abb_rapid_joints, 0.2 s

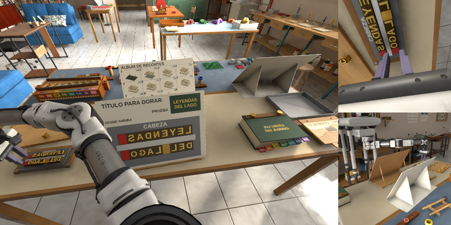R joints -26 95 -98 58 98 -86 -7, 626 541 68, 1 0 -100, -100 0 -1, 22. Torso joints 602. Base. Head -8 43. Camera 252 -11 598, 72 -10 -69, -14 -99 0
MoveAbsJ [-25.8,95.3,-97.8,58.3,98.1,-86.1,-6.5], vmax, fine, tool0;
g_MoveTo 22.4;
Set_torso [601.6];
Set_base [0.0,0.0,0.0];
Set_head [-8.1,43.3];

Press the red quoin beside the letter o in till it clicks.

MoveAbsJ [-21.2,98.5,-97.3,64.2,100.3,-87.1,-5.4], vmax, fine, tool0;
g_MoveTo 62.4;
Set_base [0.0,0.1,0.0];
